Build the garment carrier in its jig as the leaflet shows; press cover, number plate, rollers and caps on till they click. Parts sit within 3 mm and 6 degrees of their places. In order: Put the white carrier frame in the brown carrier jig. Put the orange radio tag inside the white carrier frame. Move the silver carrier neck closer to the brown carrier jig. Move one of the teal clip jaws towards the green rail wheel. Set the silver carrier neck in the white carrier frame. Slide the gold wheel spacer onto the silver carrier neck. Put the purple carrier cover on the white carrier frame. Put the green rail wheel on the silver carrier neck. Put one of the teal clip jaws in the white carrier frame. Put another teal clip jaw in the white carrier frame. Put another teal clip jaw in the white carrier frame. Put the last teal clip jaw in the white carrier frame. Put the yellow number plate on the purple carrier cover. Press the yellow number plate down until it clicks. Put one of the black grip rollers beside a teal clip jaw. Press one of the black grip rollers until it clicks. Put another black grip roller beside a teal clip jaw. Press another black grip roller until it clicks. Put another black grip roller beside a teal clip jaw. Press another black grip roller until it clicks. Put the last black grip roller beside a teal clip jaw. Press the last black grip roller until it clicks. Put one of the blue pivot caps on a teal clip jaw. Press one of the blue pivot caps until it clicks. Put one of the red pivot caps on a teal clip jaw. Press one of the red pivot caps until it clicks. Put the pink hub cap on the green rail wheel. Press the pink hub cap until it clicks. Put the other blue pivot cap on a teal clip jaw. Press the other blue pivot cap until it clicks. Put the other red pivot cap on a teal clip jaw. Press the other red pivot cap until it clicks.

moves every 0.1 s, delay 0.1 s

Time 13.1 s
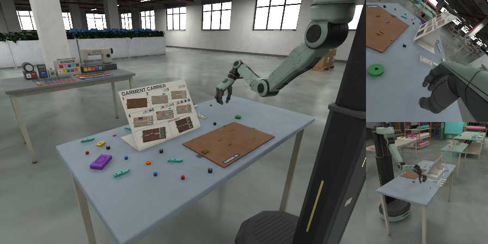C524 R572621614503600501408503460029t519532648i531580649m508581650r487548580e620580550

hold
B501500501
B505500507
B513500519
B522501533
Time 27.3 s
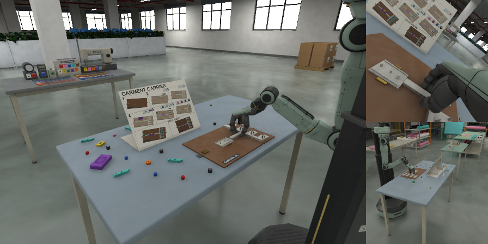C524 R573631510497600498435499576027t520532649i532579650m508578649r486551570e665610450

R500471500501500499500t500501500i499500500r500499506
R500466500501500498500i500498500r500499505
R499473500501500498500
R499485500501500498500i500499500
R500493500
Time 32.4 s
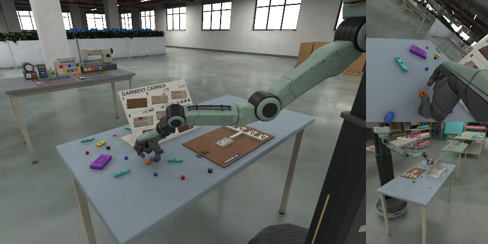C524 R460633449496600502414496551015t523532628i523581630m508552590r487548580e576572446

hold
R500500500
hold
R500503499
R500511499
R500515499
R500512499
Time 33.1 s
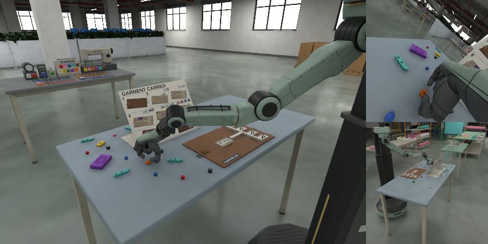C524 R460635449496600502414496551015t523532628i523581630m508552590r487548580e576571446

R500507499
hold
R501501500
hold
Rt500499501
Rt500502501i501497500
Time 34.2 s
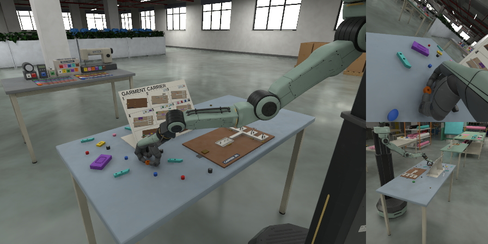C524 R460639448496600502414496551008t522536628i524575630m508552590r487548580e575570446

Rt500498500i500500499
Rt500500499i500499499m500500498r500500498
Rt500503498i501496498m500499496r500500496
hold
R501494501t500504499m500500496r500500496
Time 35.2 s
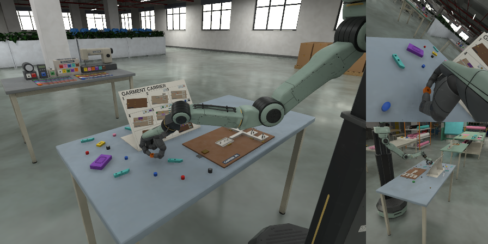C524 R467630451496600502415495552006t522537628i524573631m508552581r487549572e581578448

R533492517500502499500t500505498i501494498m500500497r500501497
R540496520500502499500
R546499523500502499500m500501498r500501498
R552500527500502499500m500502498r500501498
R556501529500502499500
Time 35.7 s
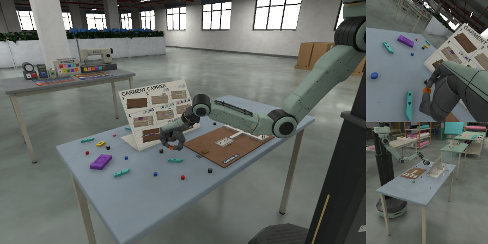C524 R488627462496600502416496555006t522537628i524572631m508552577r487551569e599593453

R558501529500503499500
R558500529500503499500
R557500529501503499500
R558501529501503499500
R558501529500502499500
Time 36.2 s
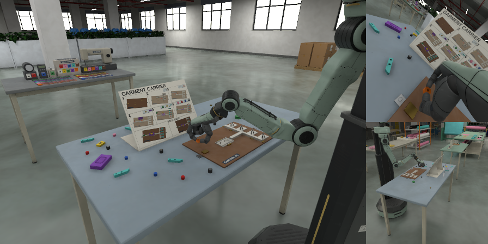C524 R520627478496600502419495559006t522537628i524572631m508554576r487551567e625606458

R558501530500502499500
R558502530500503499500
R554504527500503499500
R541507521
R527509514501502499500
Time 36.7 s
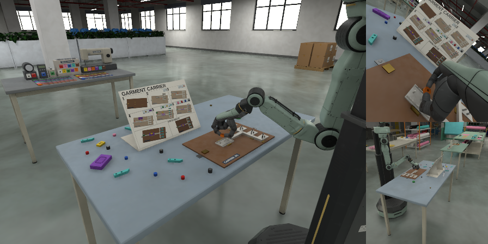C524 R550628493496600502422495562006t522537628i524572631m508554576r487551567e652610457

R513507507
hold
hold
R500500500500500499500
R500500500
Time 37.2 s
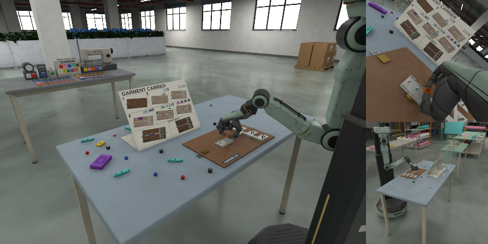C524 R555630496496600503423496563006t522537628i524572631m508554576r487551567e659610455

hold
hold
R501503500
R502505499
R501506499
R500506500
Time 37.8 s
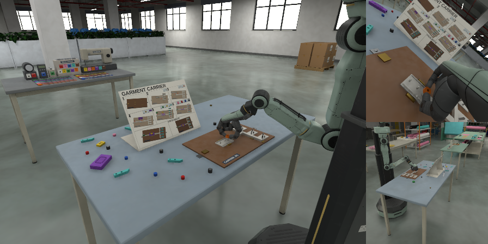C524 R556632496497600502423496563006t522537628i524572631m508554576r487551567e659610455

R500506500
R500506500
hold
hold
R500500500t501503499i501496498
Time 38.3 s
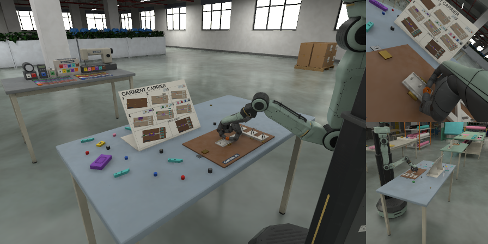C524 R556634496497600503423496563007t522537628i524572631m508554576r487551567e660610455

R500499500t500501500i500499500
Rt500499500i500501500
hold
Rt500499499i500501499
Rt500499500
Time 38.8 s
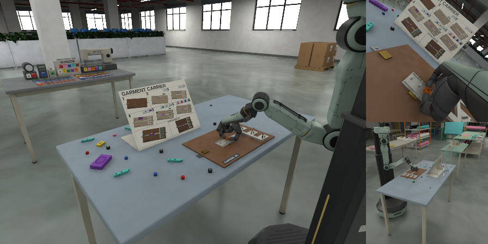C524 R556634496497600502423496563009t522536628i524574631m508554576r487551567e660610455

Rt500496500i500503499
R500498500t500492502i499508500m500499505r500499504
R500489500t500495500i499507500m500498508r500499506
R499477502500501500500t500499500i499504500m500498509r500499506
R496465510500503500500m500500507r500499507
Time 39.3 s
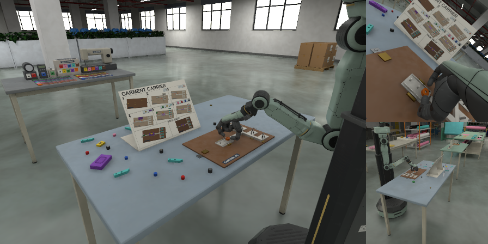C524 R556631496497600502423496563018t522529629i523581630m508552582r487550572e659610455

R493458519499506499500t500502500m500501506r500499506
R490461527499509498500r500499505
R488466532499511498500
R488464532499511499500
R490463529499510499500r500500501
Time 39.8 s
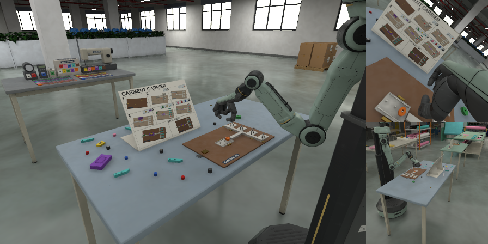C524 R551610509498600501433498574016t522531629i523581630m508553589r487549579e640609463

R491477525499509498500
R492494521500507499500
R496501512m500500501
R499500504500501500500
hold
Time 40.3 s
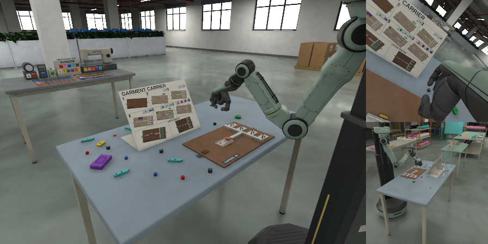C524 R547602519500600500443500582016t522532629i523581630m508553589r487549580e625604471

hold
hold
hold
R501500499
hold
R500500499
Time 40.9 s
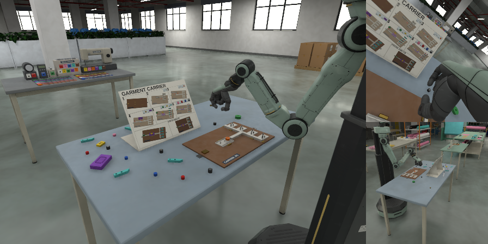C524 R547602519500600500443500582016t522532629i523581630m508553590r487549580e625604471

hold
hold
hold
B500500499
B500500495
B500500489
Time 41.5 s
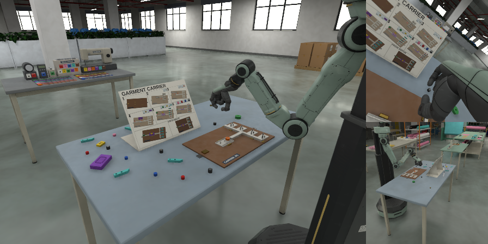C524 R548602519500600500443500582016t522532629i523581630m508553590r487549580e625604471

B500500483
B500500478
B500500473
B500500469
R501500501 B500500464
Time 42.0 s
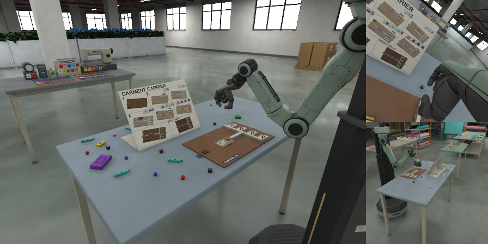C524 R555602528500600500450500586016t522532629i523581630m508553590r487549580e627604473

B500500459
B500500455
B500500451
B500500447
B500500444
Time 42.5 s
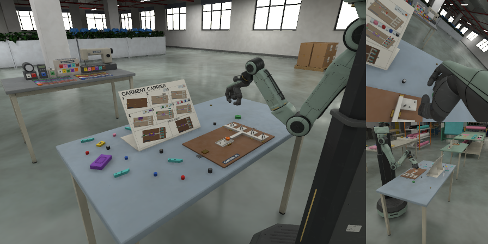C524 R572602545500600500465500594016t522532629i523581630m508553590r487549580e634604478

B500500441
B500500438
B500500436
B500500434
B500500433
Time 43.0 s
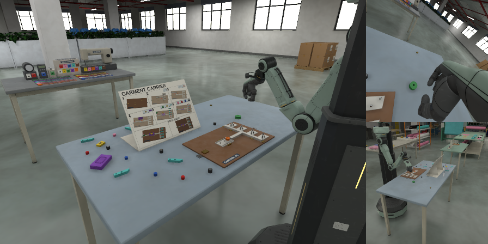C524 R600602562500600500488500599016t522532629i523581630m508553590r487549580e644604482

B500500432
B500500432
R501500500 B500500431
B500500431
B500500432
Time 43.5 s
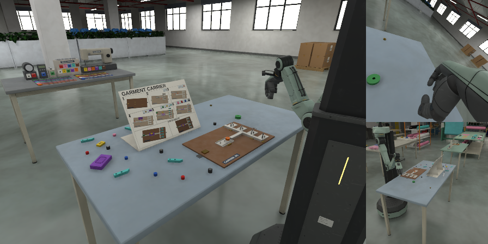C524 R635602573500600500515500599016t522532629i523581630m508553590r487549580e656604484

B500500434
B500500436
B500500438
B500500440
B500500443
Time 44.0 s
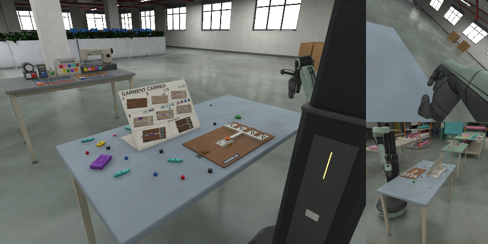C524 R670602574500600500539500592016t522532629i523581630m508553590r487549580e669604483

B500500446
R499500500 B500500449
B500500453
B500500458
B500500462
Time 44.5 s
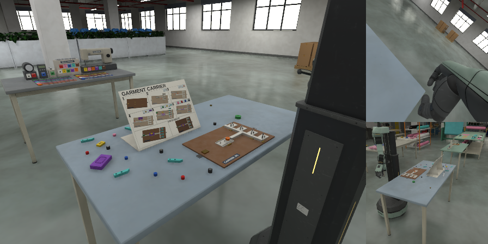C524 R697602569500600500557500582016t522532629i523581630m508553590r487549580e678604480

B500500467
B500500472
R499499500 B500500477
B500500482
R499500501 B500500488
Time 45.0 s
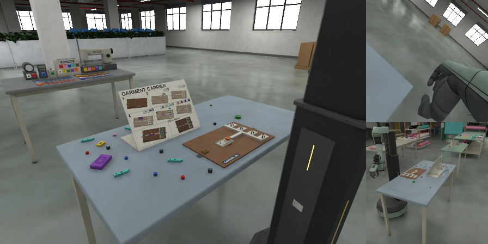C524 R711602564500600500566500576016t522532629i523581630m508553590r487549580e683604477

B500500493
hold
hold
hold
B501500500
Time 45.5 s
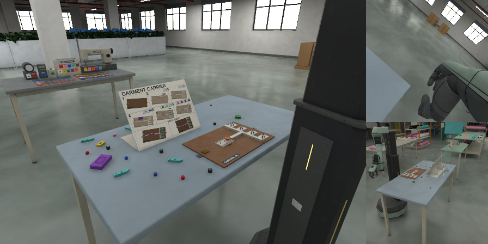C524 R714602563500600500567500574016t522532629i523581630m508553590r487549580e684604477

B506500500
B514500500
B523500501
B531500501
B538500501
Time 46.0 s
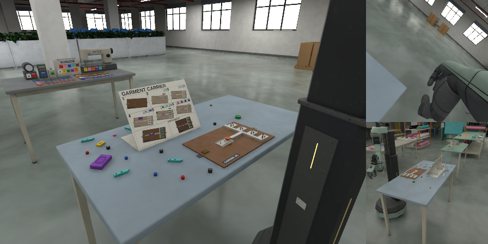C524 R720602566500600500567500574016t522532629i523581630m508553590r487549580e689604479

B545500501
B550500501
B554500501
B557500501
B560500501
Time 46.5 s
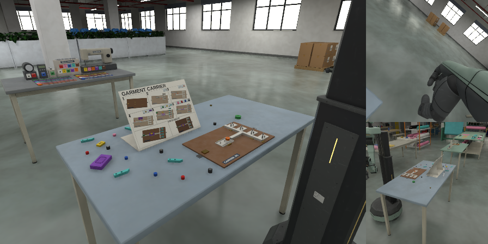C524 R745602576500600500567500575016t522532629i523581630m508553590r487549580e713604488

B561500501
B561500501
B559500501
B556500502
B552500502
